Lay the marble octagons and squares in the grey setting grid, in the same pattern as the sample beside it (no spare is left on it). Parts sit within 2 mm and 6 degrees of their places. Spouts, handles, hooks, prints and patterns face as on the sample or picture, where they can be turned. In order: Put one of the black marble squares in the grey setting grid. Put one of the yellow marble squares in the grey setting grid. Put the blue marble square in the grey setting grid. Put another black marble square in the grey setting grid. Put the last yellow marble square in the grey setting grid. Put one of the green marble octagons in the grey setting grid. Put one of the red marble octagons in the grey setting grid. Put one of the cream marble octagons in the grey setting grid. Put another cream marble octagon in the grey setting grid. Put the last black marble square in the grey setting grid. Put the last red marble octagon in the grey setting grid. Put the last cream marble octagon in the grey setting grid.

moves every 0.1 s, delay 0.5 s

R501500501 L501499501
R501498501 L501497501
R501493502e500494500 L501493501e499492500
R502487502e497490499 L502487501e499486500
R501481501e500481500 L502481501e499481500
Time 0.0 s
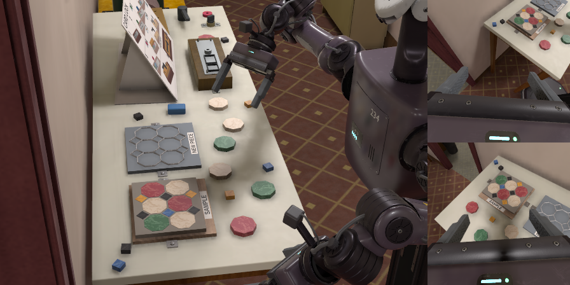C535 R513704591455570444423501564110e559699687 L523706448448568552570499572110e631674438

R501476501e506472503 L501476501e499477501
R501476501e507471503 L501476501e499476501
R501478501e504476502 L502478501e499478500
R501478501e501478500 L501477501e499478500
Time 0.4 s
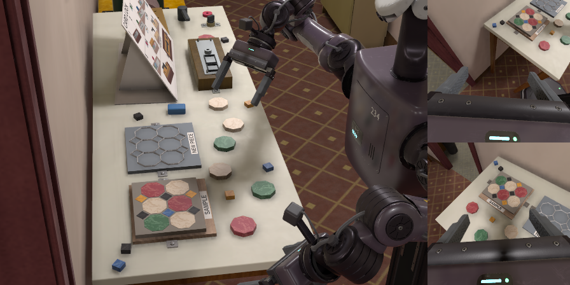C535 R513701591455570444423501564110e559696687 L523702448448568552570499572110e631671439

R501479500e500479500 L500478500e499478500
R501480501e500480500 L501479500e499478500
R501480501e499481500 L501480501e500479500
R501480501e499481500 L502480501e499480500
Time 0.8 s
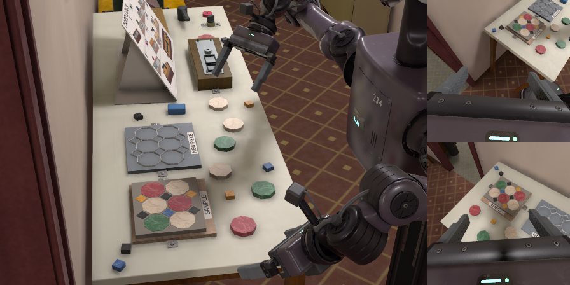C535 R513691591455570444423501564110e562684688 L523692448448568552570499572110e631661439

R501480501e499482500 L502480501e499480500
R501481501e500482500 L501480501e499479500
R501480501e500481500 L501480501e499479500
R502480502e500480500 L501480501e499479500
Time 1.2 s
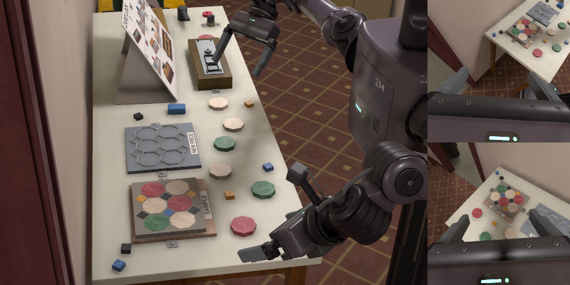C535 R513682591455570444423501564110e562674688 L523683448448568552570499572110e631652439

R502481502e498483499 L501481501e499480500
R501486501e493491497 L501485501e499483499
R501492501e492498496 L501491501e500489499
L501497501
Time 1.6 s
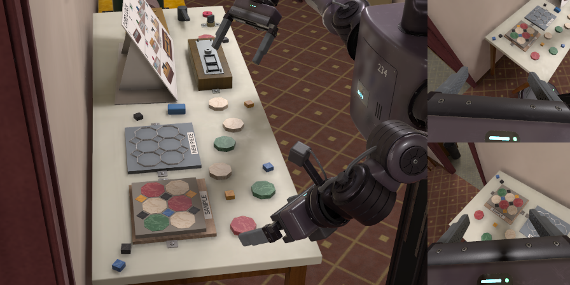C535 R513673591455570444423501564110e562665688 L523674448448568552570499572110e631643439

hold
hold
hold
hold
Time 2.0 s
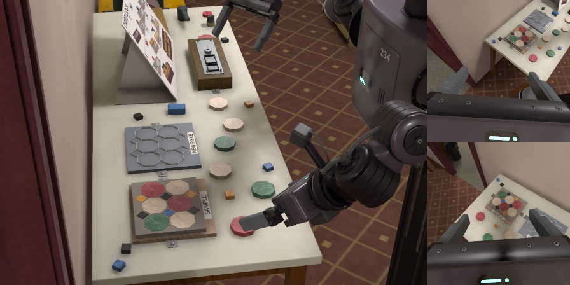C535 R513666591455570444423501564110e559661687 L523668448448568552570499572110e631636438

B500498504
B498490515
B497479532
B496470548
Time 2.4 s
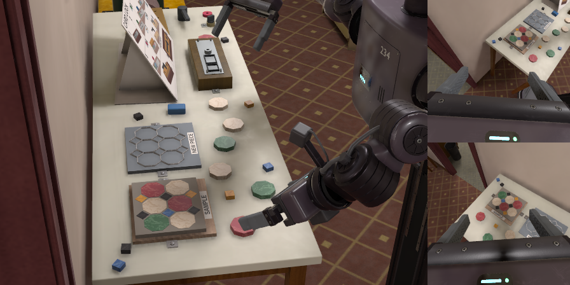C535 R513666591455570444423501564110e559661687 L523668448448568552570499572110e631636438

B495463558
B494460562
B495460562
B496465555
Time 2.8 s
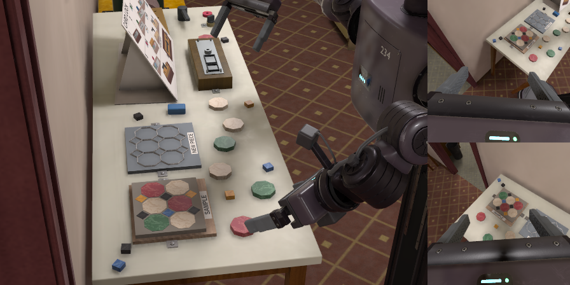C535 R512666588457570443420501560110e553661688 L528668447445568550566498575110e637636444

B497474543
B498484527
hold
hold
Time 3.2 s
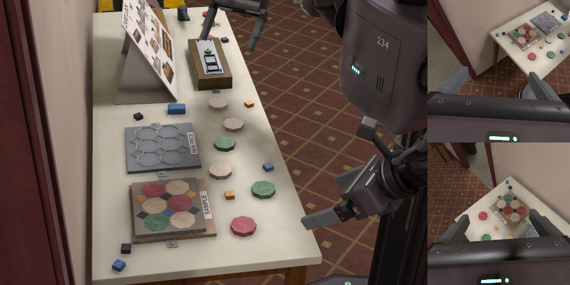C535 R507666587469569435410501544110e529661691 L550667451437568538551499586110e657636466

hold
hold
hold
hold
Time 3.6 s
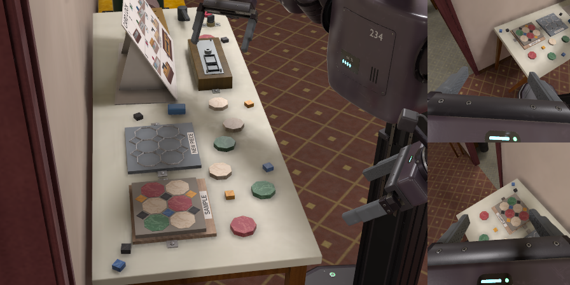C535 R504667585475570433407502536110e517661690 L559668453434568532543499590110e665636478

hold
hold
hold
R501501500
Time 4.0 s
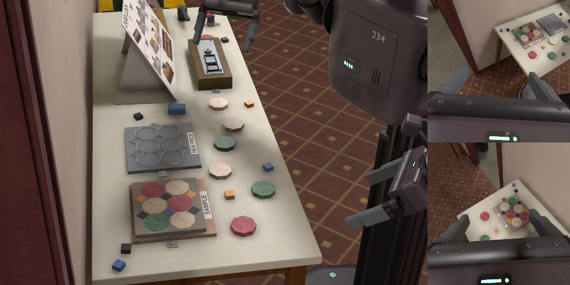C535 R505666584475570433407501536110e517661690 L559668452434568532543499590110e665636477

R497505497e506494505
R493511493500500500460e511487510
R489516489500499500460e503496502
R487519485499499500460e490507493
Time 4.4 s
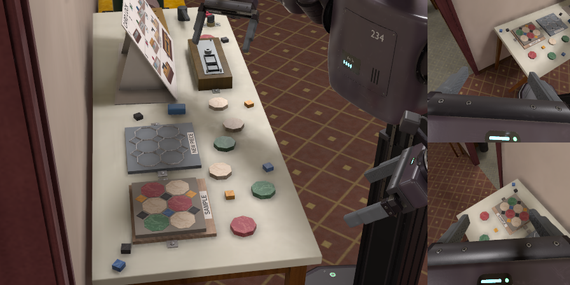C535 R504666584475570433407501536110e517661690 L559668452434568532543499590110e665636478

R485523482499499500500e488510490
R481529477499497501460e486514486
R478533473498495501460e486520484
R477535472498494501460e486525482
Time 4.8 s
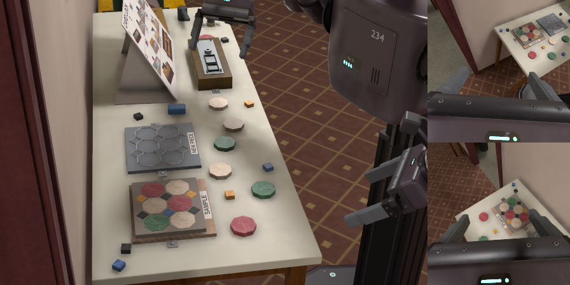C535 R501671581475570433406501535110e519658692 L559668452434568532543499590110e665636478

R477536472498494501460e487528480
R476536472497495501460
R476535472497495501471
R477535472498494501500
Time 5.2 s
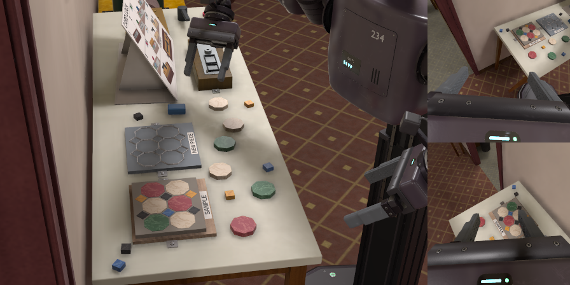C535 R493684570479569430405502531070e513664686 L559668452434568532543499590110e665636478

R477535471498494501500
R476535471497494501500
R476534471497494500500
R476534472498495500500
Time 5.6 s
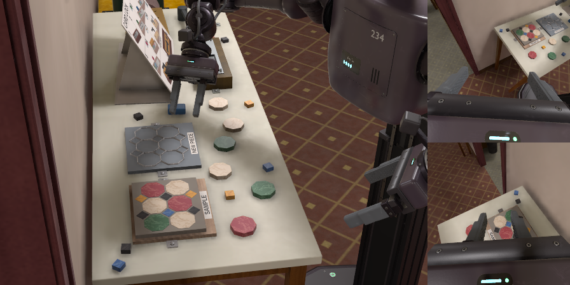C535 R482700557484566427403501522030e509676677 L559668452434568532543499590110e665636478

R475534471498495501500
R476534471497494501500
R476533471497494501500
R476535472497495501500
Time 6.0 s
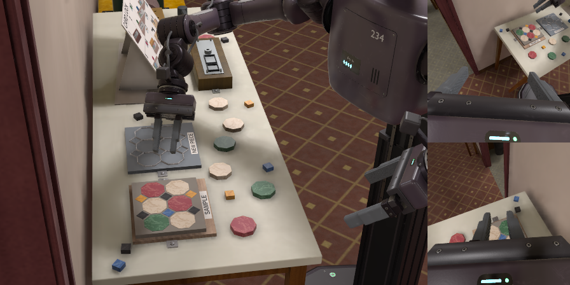C535 R471717543491564424401502513028e505686664 L559668452434568532543499590110e665636478

R478536475498495501500
R484539481498496500500
R490538488
R495530495
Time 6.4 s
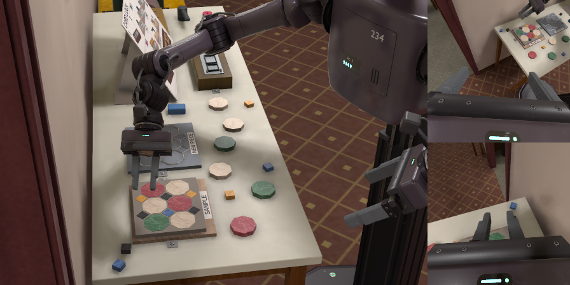C535 R460733530498562421400501504028e502692648 L559668452434568532543499590110e665636478

R499518500499500501500
R501508502
R501502502
hold
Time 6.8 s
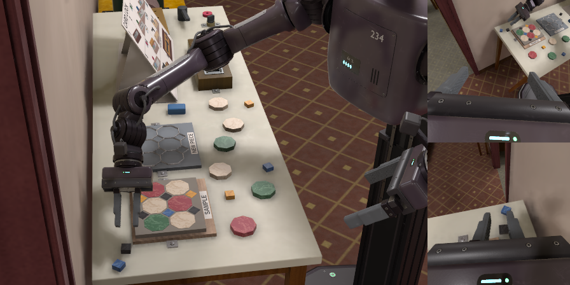C535 R452750521502560420400501498028e501693631 L559668452434568532543499590110e665637478

hold
hold
hold
R501498502
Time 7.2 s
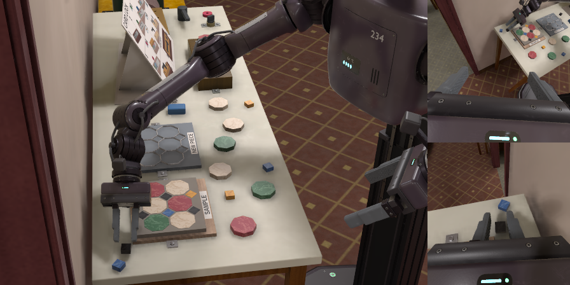C535 R451756520502559420400500497028e502694628 L559668452434568532543499590110e665637478

R501498503
hold
hold
hold
R500504502
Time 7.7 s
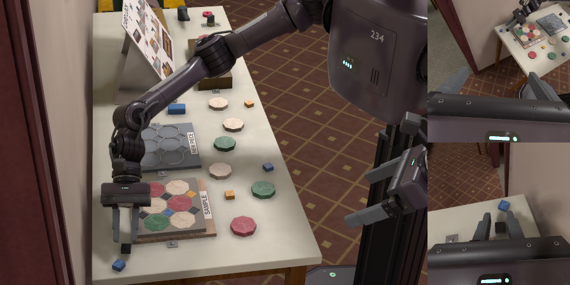C535 R451755520502559420400500498028e502694628 L559668452434568532543499590110e665637478

R500509502500501500500
R501510501
R501509501
R501507502
R501504502
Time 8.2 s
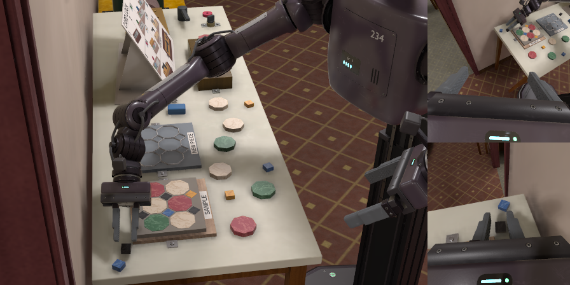C535 R451756520502559420400500498028e502694628 L559668452434568532543499590110e665637478

hold
hold
R501499502500500500472
hold
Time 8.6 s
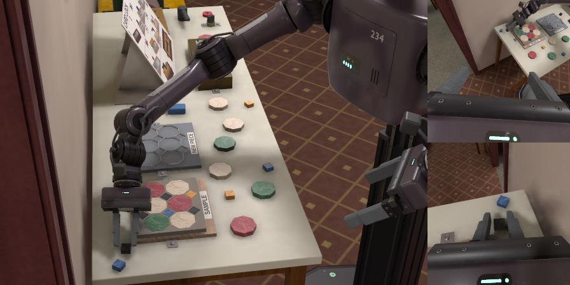C535 R451760520501559420400500498028e503695626 L559668452434568532543499590110e665637478

hold
hold
hold
hold
hold
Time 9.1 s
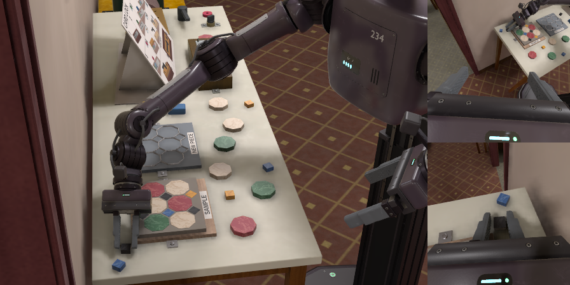C535 R451761521501560420400500498028e503696626 L559668452434568532543499590110e665637478

hold
R501491501
R501482504
R500475516500502500500
R500473529500505499500
R499480542500508499500
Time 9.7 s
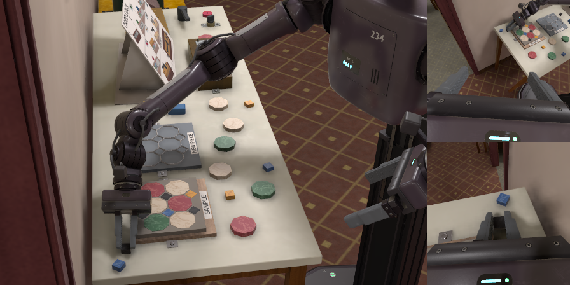C535 R451761521501560420400500498020e503695626 L559668452434568532543499590110e665637478

R498490551500510500500e512507551
R498495554499512500500e516505552
R498496554499512500500
R497497553500512500500
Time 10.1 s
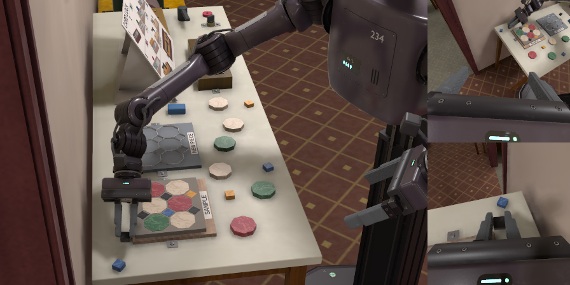C535 R451751527498560420400500503020e502695638 L559668452434568533543499590110e665637478

R498498553500512500500
R498499554500512500500
R498500555500512500500
R498501554499512500500
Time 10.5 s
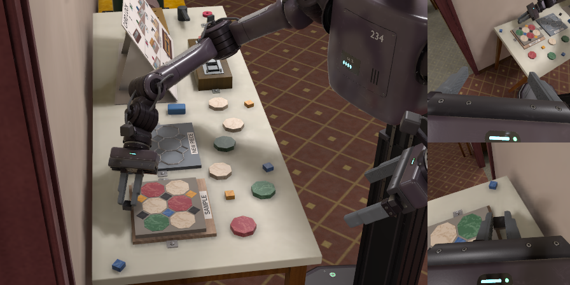C535 R450748550484560421402500520020e509696662 L559668452434568533543499590110e665637478

R498502553499512500500
R498503553500512500500
R498503553500512500500
R498504550500509500500
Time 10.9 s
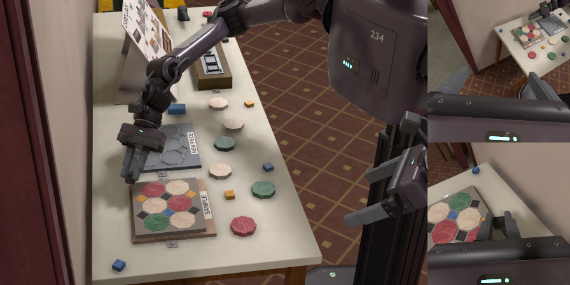C535 R449748574470560426408500538020e517687682 L559668452434568533543499590110e665636478

R499506545500506501500
R499509531
R500511517500501500500
R500507508
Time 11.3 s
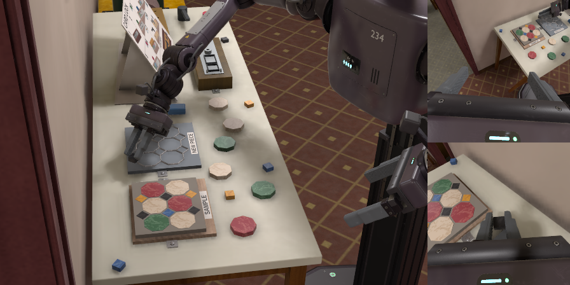C535 R448749598457560433416501555020e523669693 L559668452434568532543499590110e665636478

hold
hold
R501499500
hold
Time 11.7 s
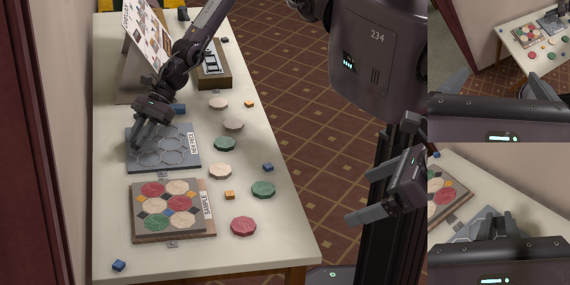C535 R447753612453560435419500559020e523661694 L559668452434568532543499590110e665636478

hold
R501500500
hold
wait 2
R501503501
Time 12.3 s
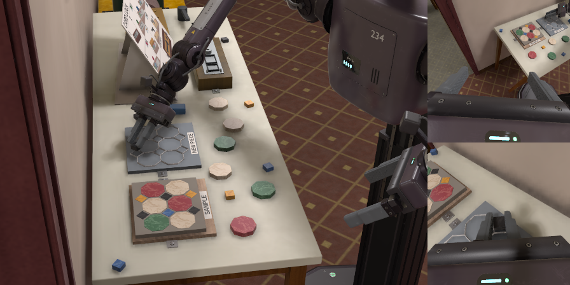C535 R447754612453560435419500559020e523661695 L559668452434568532543499590110e665636478

R501507501
R501508500
R501506500
R501504501500501500500
R501503501
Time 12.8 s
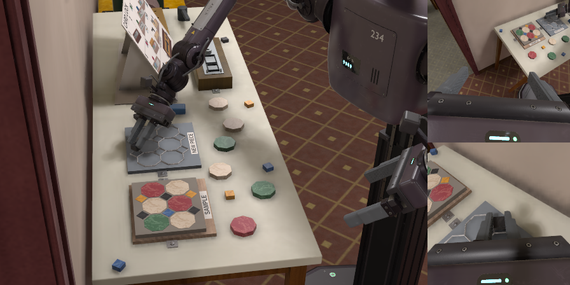C535 R447754612453560435419500559020e523662695 L559668452434568532543499590110e665636478

hold
hold
hold
R501499501500500500510
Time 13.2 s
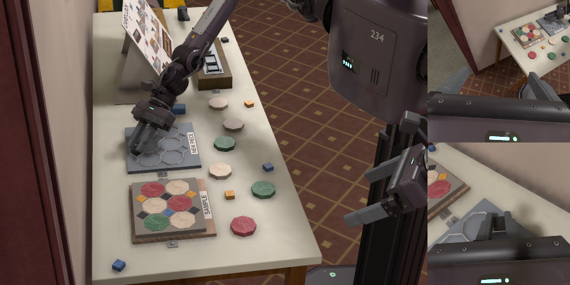C535 R447758612453560435420500559020e523665694 L559668452434568532543499590110e665636478

R501499501500500500509
hold
hold
hold
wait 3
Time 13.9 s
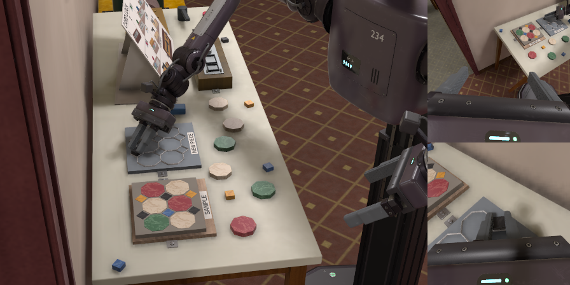C535 R447758612452560436420500560020e523666694 L559668452434568532543499590110e665636478

R501492500
R503484498500499501505
R515480491500496501500
R528481483500493500500
R537486477500488500500
R542493474501484500500
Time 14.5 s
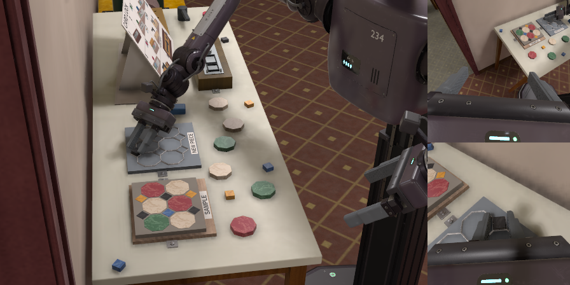C535 R447758612452560436420500560029e523664694 L559668452434568532543499590110e665636478

R543497473501482499500
R543497473500482499500
R544497473500482500500
R543498473500483500500
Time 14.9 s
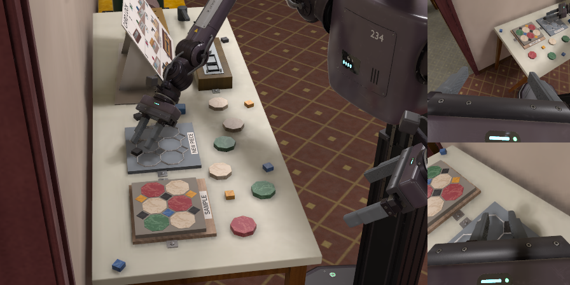C535 R455750607457560432415500553034e523655694 L559668452434568532543499590110e665636478

R543500473500483500500
R544501473500482500500
R544502473501482499500
R542503474501483499500
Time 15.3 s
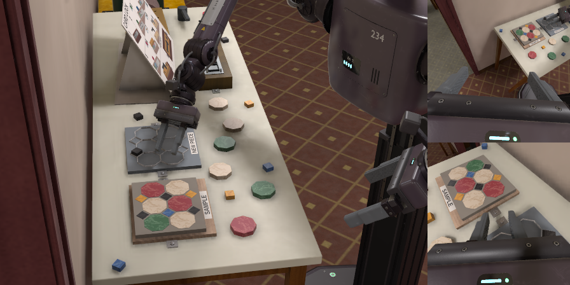C535 R474749594477561424404500529034e523656694 L559668452434568532543499590110e665636478

R540505475500486500500
R536508479500491500500
R524511486500495500500
R512512494
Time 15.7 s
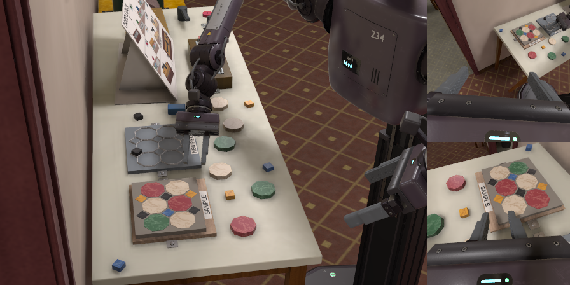C535 R494749582498561421400500502034e523667694 L559668452434568532543499590110e665636478

R505508499
hold
hold
hold
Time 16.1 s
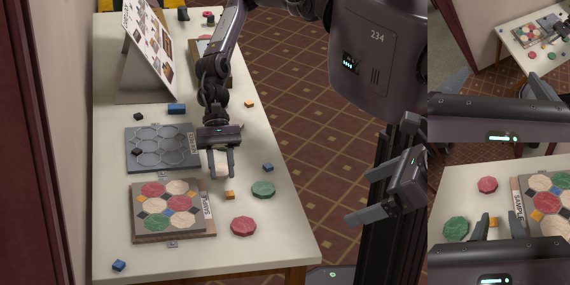C535 R510752571513562422401500484034e524681691 L559668452434568532543499590110e665636478

hold
hold
R500500502
hold
